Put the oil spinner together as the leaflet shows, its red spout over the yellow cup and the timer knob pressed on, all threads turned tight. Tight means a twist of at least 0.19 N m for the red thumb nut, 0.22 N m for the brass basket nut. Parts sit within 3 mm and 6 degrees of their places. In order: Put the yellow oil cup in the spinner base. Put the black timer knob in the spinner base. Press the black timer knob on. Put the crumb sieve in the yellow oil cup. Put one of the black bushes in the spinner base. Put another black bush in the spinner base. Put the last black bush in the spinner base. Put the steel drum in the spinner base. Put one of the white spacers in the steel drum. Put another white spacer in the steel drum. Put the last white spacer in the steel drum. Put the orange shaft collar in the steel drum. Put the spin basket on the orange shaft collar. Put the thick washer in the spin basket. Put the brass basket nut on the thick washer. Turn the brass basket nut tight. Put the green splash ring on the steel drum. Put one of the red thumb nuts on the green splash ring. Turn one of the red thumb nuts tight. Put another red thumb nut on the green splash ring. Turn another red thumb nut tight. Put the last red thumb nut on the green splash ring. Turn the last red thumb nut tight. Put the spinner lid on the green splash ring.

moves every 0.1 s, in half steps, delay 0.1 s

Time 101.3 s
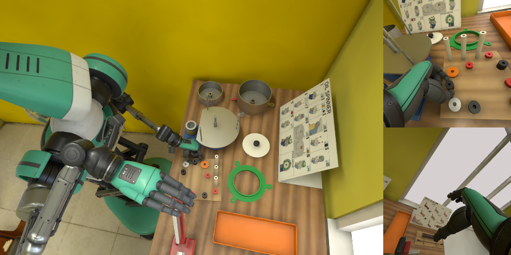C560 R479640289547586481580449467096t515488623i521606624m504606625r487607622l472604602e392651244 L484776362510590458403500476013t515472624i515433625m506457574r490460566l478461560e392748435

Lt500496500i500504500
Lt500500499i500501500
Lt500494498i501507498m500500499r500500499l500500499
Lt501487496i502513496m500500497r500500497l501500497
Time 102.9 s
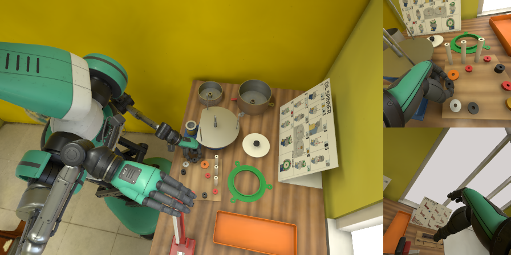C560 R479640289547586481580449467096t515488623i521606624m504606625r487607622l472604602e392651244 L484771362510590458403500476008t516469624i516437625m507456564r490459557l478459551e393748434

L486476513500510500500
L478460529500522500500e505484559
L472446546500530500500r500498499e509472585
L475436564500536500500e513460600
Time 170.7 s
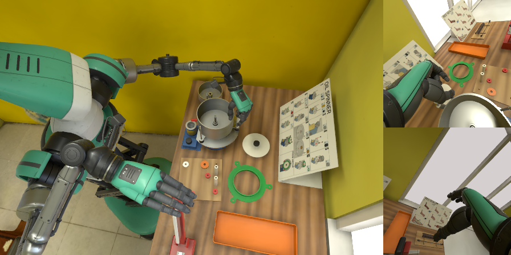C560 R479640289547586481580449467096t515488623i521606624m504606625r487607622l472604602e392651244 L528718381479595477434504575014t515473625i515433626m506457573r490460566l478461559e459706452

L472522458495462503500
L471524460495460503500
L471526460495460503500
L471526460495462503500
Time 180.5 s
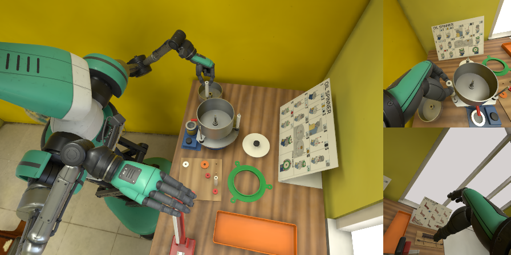C560 R479640289547586481580449467096t515488623i521606624m504606625r487607622l472604602e392651244 L502709427503590457400500493003t516466624i516441625m507455563r490457556l478458551e419723472

L500504500
hold
L500500500
hold
L500500500
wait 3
L500496500
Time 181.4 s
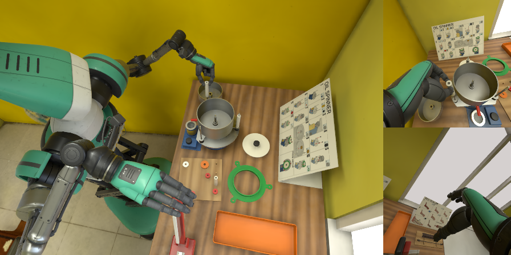C560 R479640289547586481580449467096t515488623i521606624m504606625r487607622l472604602e392651244 L502709427503590457400500493003t516466624i516441625m507455563r490457556l478458551e419723472

L500494500
L500494500
hold
hold
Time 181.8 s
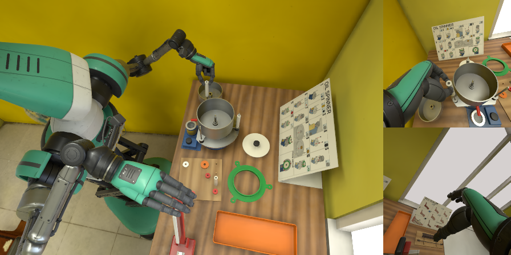C560 R479640289547586481580449467096t515488623i521606624m504606625r487607622l472604602e392651244 L502708427503590457400500493003t515466624i516441625m507455563r490457556l478458551e419723472

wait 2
L502500500
L501502502
L500504502
L500506500
L500506500
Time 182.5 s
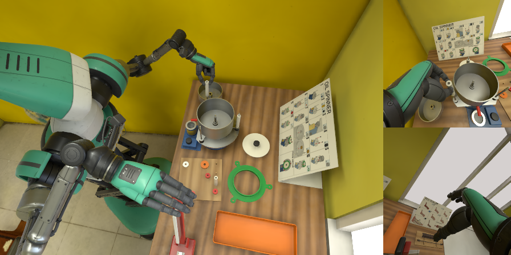C560 R479640289547586481580449467096t515488623i521606624m504606625r487607622l472604602e392651244 L502709427503590457400500493003t515466624i516441625m507455563r490457556l478458551e419723472

hold
hold
hold
L498508500
L498518500
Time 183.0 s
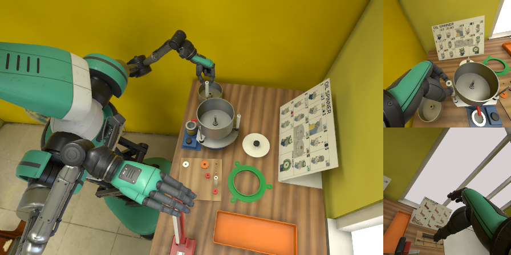C560 R479640289547586481580449467096t515488623i521606624m504606625r487607622l472604602e392651244 L502709427503590457400500493003t515466624i516441625m507455563r490457556l478458551e419724472

L498530500500500498500
L498540500
L498548500500500498500
L500550500
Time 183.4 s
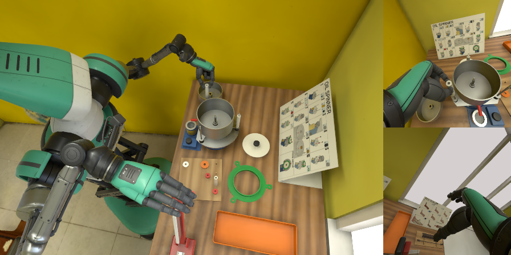C560 R479640289547586481580449467096t515488623i521606624m504606625r487607622l472604602e392651244 L502715427503590457400501493003t515466624i516441625m507455563r490457556l478458551e415727470

L500550500
L500550500
L500548500
L500544500
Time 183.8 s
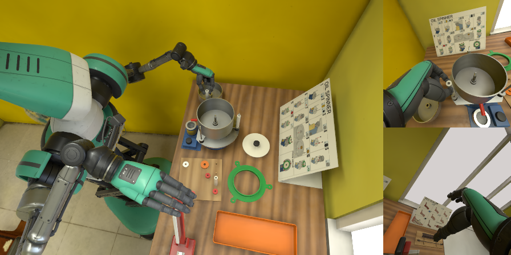C560 R479640289547586481580449467096t515488623i521606624m504606625r487607622l472604602e392651244 L502725427504590457400501493003t515466624i516441625m507455563r490457556l478458551e409731468

L500532502
L500520502
hold
L500502500
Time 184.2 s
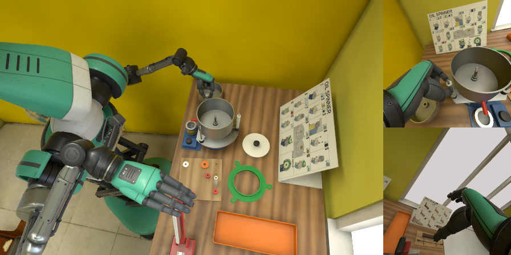C560 R479640289547586481580449467096t515488623i521606624m504606625r487607622l472604602e392651244 L502732427504590457400501493003t515466624i516441625m507455563r490457556l478458551e405733466

hold
hold
Lt500494499i500505499
L500498500t501500500i500501500
Lt500501500i500499500
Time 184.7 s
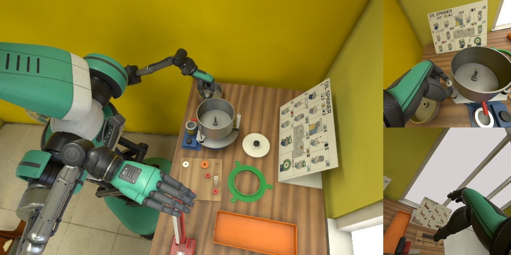C560 R479640289547586481580449467096t515488623i521606624m504606625r487607622l472604602e392651244 L502733427504590457400501493004t515466624i516441625m507455563r490457556l478458551e405733466

L500496500t500501500i500499500
L500494500t500502500i500498500
L500486500t500503500i500497500
L500468500t500505500i500495500m500501504r500500503l500501501
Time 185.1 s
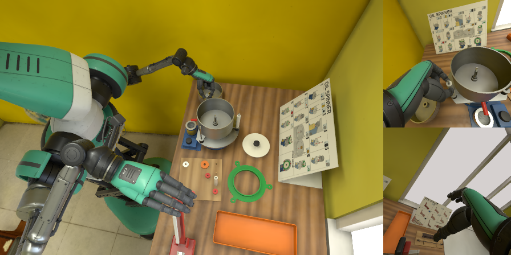C560 R479640289547586481580449467096t515488623i521606624m504606625r487607622l472604602e392651244 L502732427504590457400501493007t515469624i516439626m507455563r490457556l478458551e405733466

L499448496r500501504l501502505
L500434484i499497500m500501508r501503504l500501504
L501430465r500501505l500501503
L502446436m500499504l500500502
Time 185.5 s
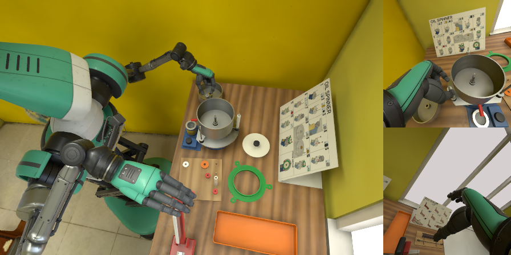C560 R479640289547586481580449467096t515488623i521606624m504606625r487607622l472604602e392651244 L502721425504590457400501493013t515473624i515434626m507457569r490460560l478460555e410730468

L504466412m500500502r500500504
L503486398m499500502r500500502l501500502
L504500394r500500502
L503510391m500500502l500500502
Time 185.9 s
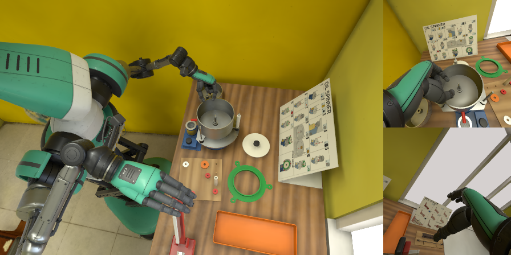C560 R479640289547586480580449467096t515488623i521606624m504606625r487607622l472604602e392651244 L503715407504591458400501493013t515473624i515433626m506457573r490460565l478460558e423725469

L503516391
L503520391l500500501
L505524392
L505526392
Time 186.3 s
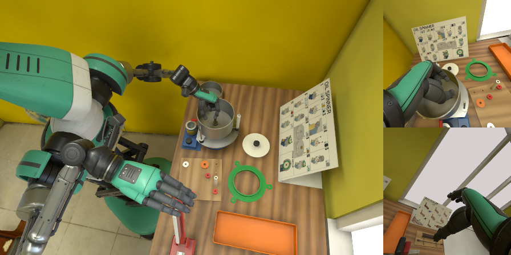C560 R479640289547586480580449467096t515488623i521606624m504606625r487607622l472604602e392651244 L504719386503591458400501493013t515473624i515433626m507457574r490459566l478460559e434725462

L503530393498502501500
L502534395
L503538398498500500500
L503544400
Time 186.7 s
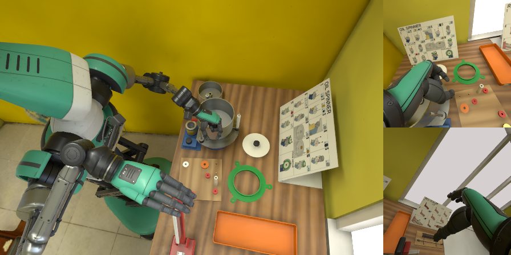C560 R479640289547586480580449467096t515488623i521606624m504606625r487607622l472604602e392651244 L506725364502591458400500494013t515473624i515433626m507457574r490459566l478460559e443729448

L503550402
L503558408
L503564414
L502572428
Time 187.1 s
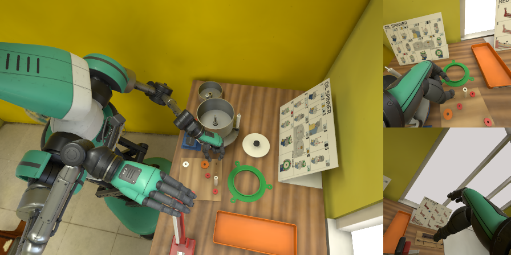C560 R479640289547586481580449467096t515488623i521606624m504606625r487607622l472604602e392651244 L507735345503590458400500494013t515473624i515433626m507457574r490459566l478460559e446732434

L502572445
L500562467
L500542484
L499522496
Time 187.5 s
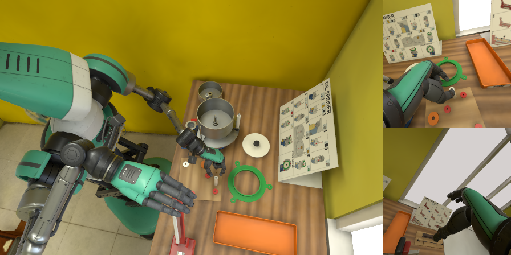C560 R479640288547586481580449467096t515488623i521606624m504606625r487607622l472604602e392651244 L508748335503590457400500494013t515473624i515433626m507457574r490459566l478460559e444735426

hold
hold
hold
L500510500
L500520500
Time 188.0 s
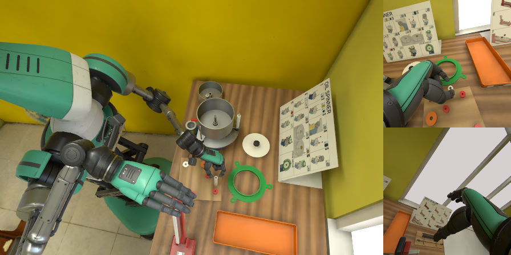C560 R479640289547586481580449467096t515488623i521606624m504606625r487607622l472604602e392651244 L508750335503590457400500494013t515473624i515433626m507457574r490459566l478460559e443736426

L500530502500500502500
L500534502e494502509
L498532501
L498524500
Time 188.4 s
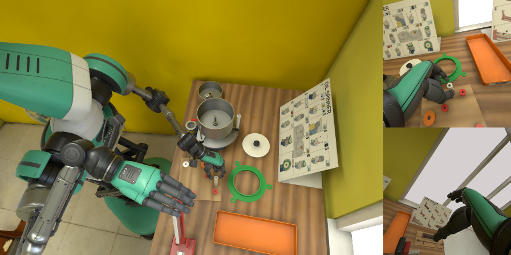C560 R479640289547586481580449467096t515488623i521606624m504606625r487607622l472604602e392651244 L508756335502590457400499494013t515473624i515433626m507457574r490459566l478460559e441737427

L500514500
L500506500
L500500500
hold
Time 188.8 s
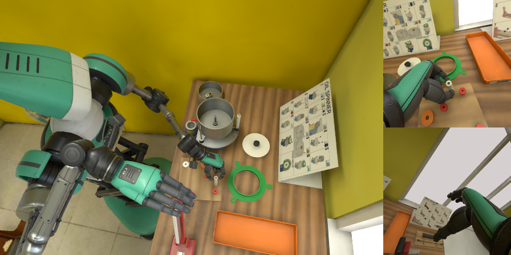C560 R479640289547586481580449467096t515488623i521606624m504606625r487607622l472604602e392651244 L507759335502590457400499494013t515473624i515433626m507457574r490459566l478460559e440737427

hold
Lt500495500i501506500
hold
Lt499495500i500506500
Lt499496500i500506500
Lt500496500i501506500
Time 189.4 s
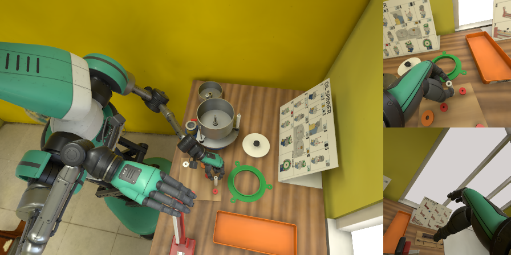C560 R479640289547586481580449467096t515488623i521606624m504606625r487607622l472604602e392651244 L508759335502590457400499494006t515469624i516439626m507457574r490459566l478460559e440737427

Lt501498499i501503499
Lt501493498i501506497m500500499r500500499l501500499
Lt501489496i501510496m500500497r500500497l501500497
L500494500t501488496i501511496
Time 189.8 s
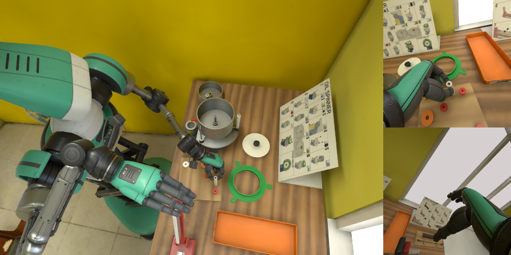C560 R479640289547586481580449467096t515488623i521606624m504606625r487607622l472604602e392651244 L508759335502590457400499494004t515468624i516441626m507457574r490459565l478460559e440737427

L500486500m500500497r500500497l501500498
L500474500m500500497r500500497l501499498
L500466500t502490497m500500497l500500498
L500464500m500500497r500500497l500500498
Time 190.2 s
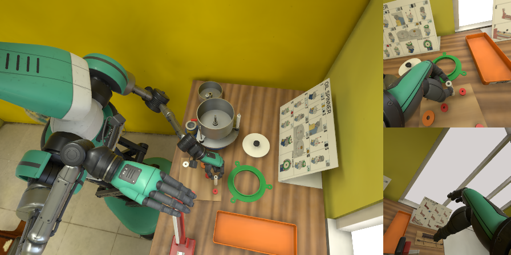C560 R479640289547586481580449467096t515488623i521606624m504606625r487607622l472604602e392651244 L508756335502590457400500494002t515466624i516441625m507456570r490460562l479460556e441737427

L500470500m500500497l500500498
L500480502m500500497r500499497l500499498
hold
L500496500m500500497r500499498l500499498
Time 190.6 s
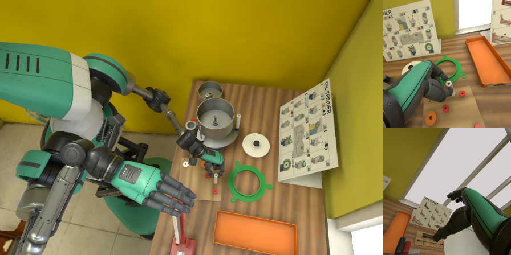C560 R479640289547586481580449467096t515488623i521606624m504606625r487607622l472604602e392651244 L507750335502590457400500494003t515466624i516441625m507456566r490459559l479460553e443736426

hold
hold
L498486508500502500500m500499499r499499499
L496468517500506500500
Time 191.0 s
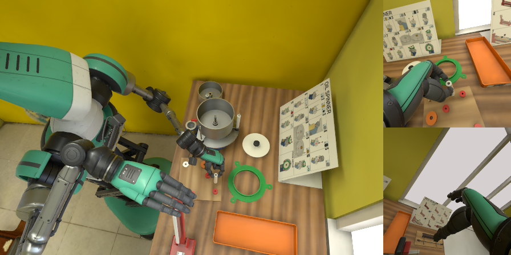C560 R479640289547586481580449467096t515488623i521606624m504606625r487607622l472604602e392651244 L507750335502590457400499494003t515466624i516441625m507456564r490459557l478459551e443736426

L492444533500514500500
L488428548500520500500e517480546
L484416562500522500500e519474556
L483414568500524500500e516472560
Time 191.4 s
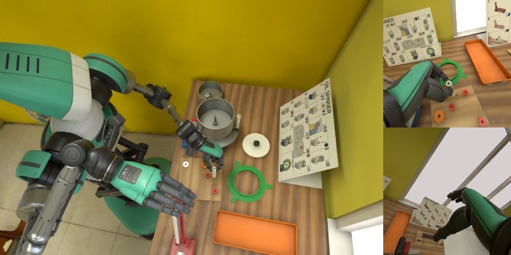C560 R479640288547586481580449467096t515488623i521606624m504606625r487607622l472604602e392651244 L506740341499590457400500502003t515466624i516441625m507455563r490458556l478459551e445734432

L482412572500524500500
L481414574500524500500
L479416575500524500500
L478418577500526500500
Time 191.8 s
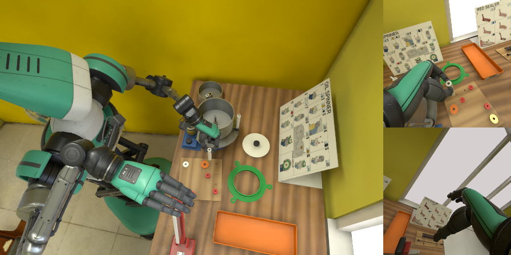C560 R479640289547586481580449467096t515488623i521606624m504606625r487607622l472604602e392651244 L501723355493590457402501518003t515466624i516441625m507455563r489458556l478459551e447728444

L480420579500526500500
L479424581500524500500
L480438578502522500500
L480456569502520500500
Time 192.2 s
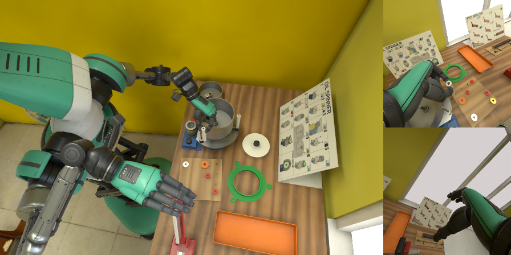C560 R479640289547586481580449467096t515488623i521606624m504606625r487607622l472604602e392651244 L496707371487590459406502534003t515466624i516441625m507455563r489458556l478459551e446722454

L488478548500516502500
L493496529
L497502512500504502500
hold
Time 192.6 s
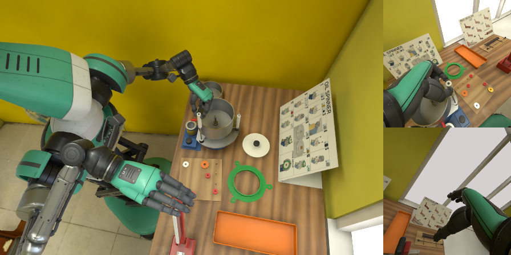C560 R479640289547586481580449467096t515488623i521606624m504606625r487607622l472604602e392651244 L493702381483590461410502544003t515466624i516441625m507455563r489458556l478459551e444720460

hold
hold
hold
L500502502
L501504502
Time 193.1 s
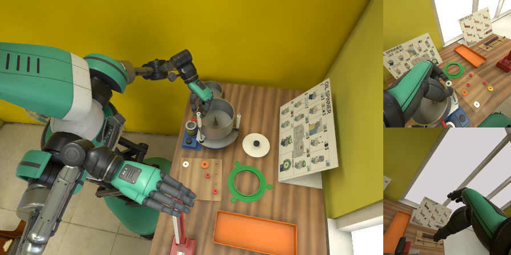C560 R479640289547586481580449467096t515488623i521606624m504606625r487607622l472604602e392651244 L493702382482590461411501545003t515466624i516441625m507455563r489458556l478459551e443720460

L501508502
L502510500
L500510500
L500510500
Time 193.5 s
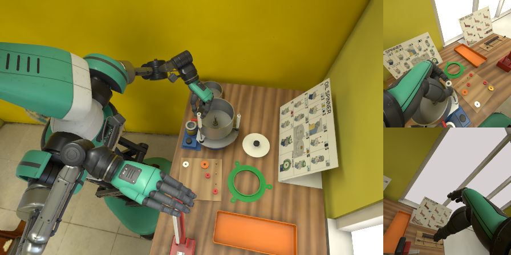C560 R479640289547586481580449467096t515488623i521606624m504606625r487607622l472604602e392651244 L493704382482590461410502545003t515466624i516441625m507455563r489458556l478459551e442720460

L500510500
L500510500
L500510500
L500510500
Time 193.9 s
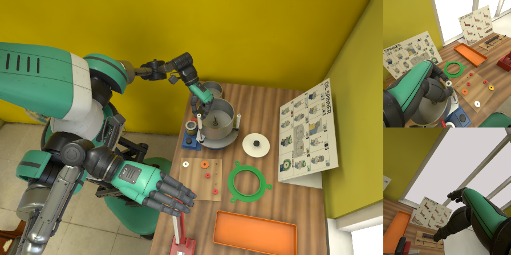C560 R479640289547586481580449467096t515488623i521606624m504606625r487607622l472604602e392651244 L493706382482590461411501545003t515466624i516441625m507455563r489458556l478459551e441721461

L500510500
L500510500
L500510502
L498510501
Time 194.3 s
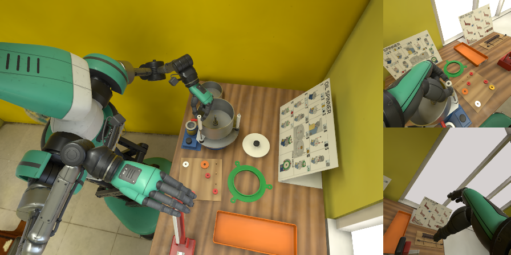C560 R479640289547586481580449467096t515488623i521606624m504606625r487607622l472604602e392651244 L493708382482590461410502545003t515466624i516441625m507455563r489458556l478459551e440722461

L498508500
hold
hold
hold
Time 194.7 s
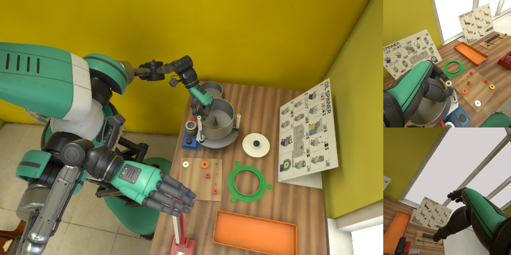C560 R479640289547586481580449467096t515488623i521606624m504606625r487607622l472604602e392651244 L493709382482590461410502544003t515466624i516441625m507455563r489458556l478459551e439723461

L500508500
L500520500
L500534500
L500542500
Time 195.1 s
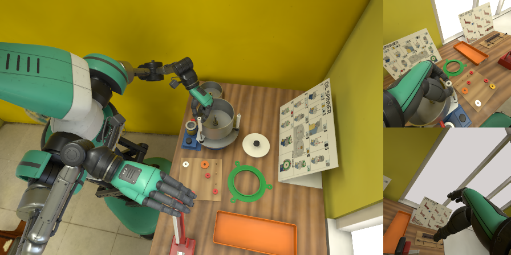C560 R479640289547586481580449467096t515488623i521606624m504606625r487607622l472604602e392651244 L493712382482590461410501545003t515466624i516441625m507455563r489458556l478459551e437723462

L500548500
L500550500
L500550502
L500550502
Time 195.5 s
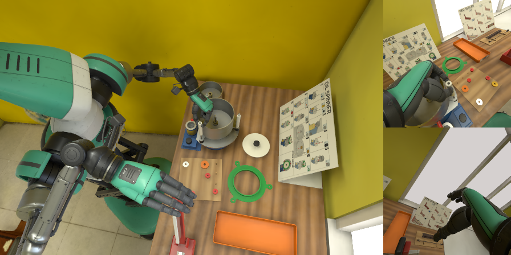C560 R479640289547586481580449467096t515488623i521606624m504606625r487607622l472604602e392651244 L493722382482590461410501544003t515466624i516441625m507455563r489458556l478459551e432727463

L500546500
L500542500
L500530500
L500518500
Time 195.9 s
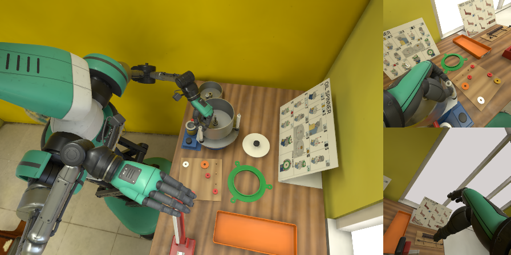C560 R479640289547586481580449467096t515488623i521606624m504606625r487607622l472604602e392651244 L494731382482590460410501544003t515466624i516441625m507455563r489458556l478459551e426729463

hold
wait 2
Lt501495499i501506499
Lt501500500i500501500
Lt500501500i500499500
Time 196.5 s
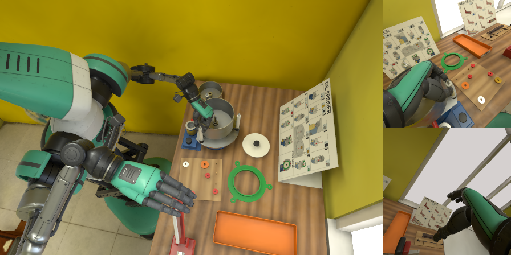C560 R479640289547586481580449467096t515488623i521606624m504606625r487607622l472604602e392651244 L494733382482590461410502544003t515467624i516441625m507455563r489458556l478459551e425729464

L500498500t500501500i500498500
L500494500t500502500
L500484500t500503500i500497500
L500464500t500505500i499495500m500502503r500500503l500500502
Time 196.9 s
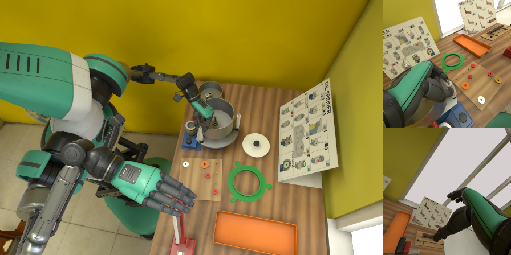C560 R479640289547586481580449467096t515488623i521606624m504606625r487607622l472604602e392651244 L494732382482590461410501544007t515469624i516439626m507455563r489458556l478459551e425729464

L498448500t500503500m500503505r500501504l500501503
L498444500m499501507r501503504l501502506
L500452500r500501505
L500472500m500500504r500500504l500500503
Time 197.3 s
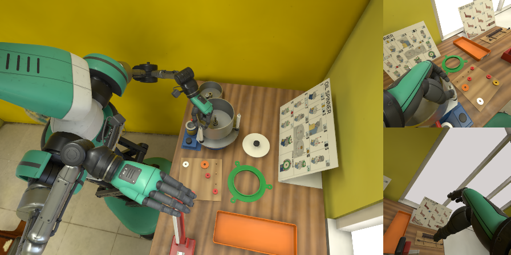C560 R479640289547586481580449467096t515488623i521606624m504606625r487607622l472604602e392651244 L493723382482590461410502544012t515473624i515434626m507458568r490459560l478460554e430727463

Li500500499m500500502r500499503l500500502
Lm500500502r500500502l500500502
Lm500500502r500500502
Lm500499502
Lt500502501i500498501r500500501
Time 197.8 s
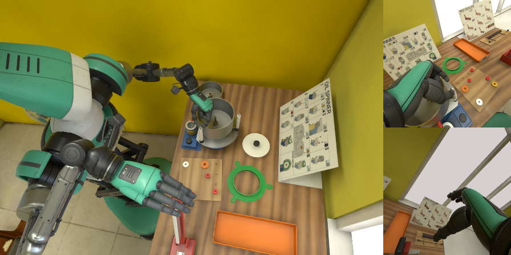C560 R479640289547586481580449467096t515488623i521606624m504606625r487607622l472604602e392651244 L493720382482590461410502544012t515473624i515434625m506458573r490460565l478461559e432726463

Lt500510502i499488502
Lt500523502i499475502
Lt500532499i500469499
Lt500529497i501475496m500500501
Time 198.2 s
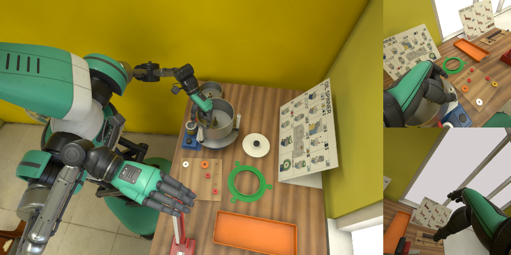C560 R479640289547586481580449467096t515488623i521606624m504606625r487607622l472604602e392651244 L493720382482590461410502544039t515489627i514414628m506457574r490460566l478460559e432726463

hold
hold
hold
Li500499500
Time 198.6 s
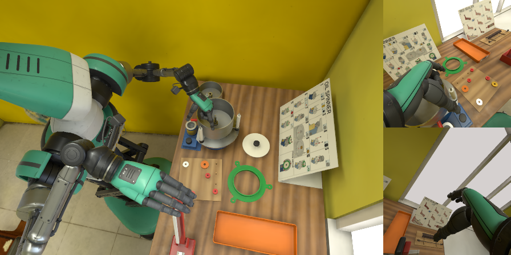C560 R479640289547586481580449467096t515488623i521606624m504606625r487607622l472604602e392651244 L493720382482590461410502544071t515512623i515395624m506457575r490460566l478460559e432726463

hold
hold
hold
L496482499502496500500t500490502i500505502
L492464498504492499500t500485502i500511502
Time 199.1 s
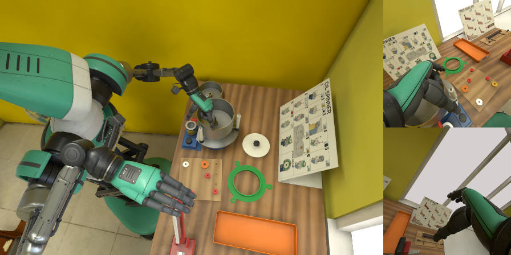C560 R479640289547586481580449467096t515488623i521606624m504606625r487607622l472604602e392651244 L493720382482590461410501544071t515512623i515394624m506457575r490460566l478460559e432726463

L485436496509486498500t500485498i500511501e543478486
L473418491510480501500t500490494i500512497
L456422478512476501500t500491488i500511491e569454481
L444448469515474500500t501490486i501512484e564440494
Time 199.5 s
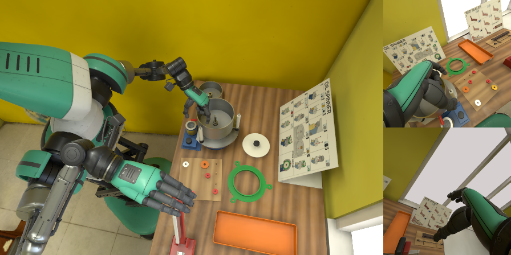C560 R479640289547586480580449467096t515488623i521606624m504606625r487607622l472604602e392651244 L489707381486592464406499534045t515494620i515411624m506457575r490460566l478460559e440722461

L442498462515474500500t501493496i500504497m500500499e544442505
L447544458515474500500t500495499i500506496m500500497r500500498l501500498e528458505
L463582460514474502500t500499497i500502495m499500500r500500501l501500500e516486494
L479598462512474501500t500499496i500501497m500500501r500500501e508514477
